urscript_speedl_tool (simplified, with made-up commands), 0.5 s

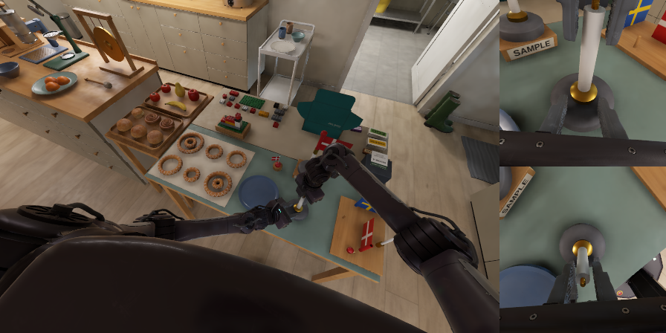R 218 716 332, 1 100 0, 40 -1 -92, 26. L 190 804 319, 76 53 38, 44 0 -90, 40. Base. Camera 845, 0 82 57, 100 0 0

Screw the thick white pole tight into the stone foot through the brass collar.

right: speedl(in_tool([0.000, 0.000, -0.001, 0.01, 0.00, -2.05]), a=5)
right: rq_move(195)
left: speedl(in_tool([0.000, 0.000, 0.000, 0.00, 0.00, 0.00]), a=5)
left: rq_move(162)
set_base([0.000, 0.000, 0.000])
